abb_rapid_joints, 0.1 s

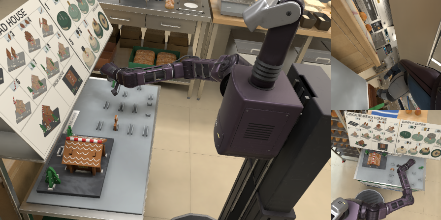R joints 30 57 -42 91 -12 -66 66, 561 -462 140, 28 -59 -76, 78 -32 53, 16, tips 12 19 104, 13 60 105, 5 37 62, -8 34 55, -18 33 50. Torso joints 737. Base. Camera 309 603 855, -3 -77 -63, -99 -5 11
MoveAbsJ [30.4,57.1,-42.1,91.3,-12.5,-65.7,65.9], vmax, fine, tool0;
g_MoveTo 16.4;
Set_thumb [12.2,19.2,104.3];
Set_index [12.6,59.7,105.3];
Set_middle [5.4,36.6,62.2];
Set_ring [-8.1,34.0,55.4];
Set_little [-18.0,32.8,50.3];
Set_torso [736.8];
Set_base [0.0,0.0,0.0];

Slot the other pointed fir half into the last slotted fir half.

MoveAbsJ [32.8,57.6,-45.2,87.4,-11.4,-64.5,56.9], vmax, fine, tool0;
g_MoveTo 16.3;
Set_thumb [12.3,19.1,104.3];
Set_index [12.2,59.0,105.3];
Set_middle [5.4,36.7,62.4];
Set_ring [-8.1,33.7,55.0];
Set_little [-17.9,32.8,50.5];
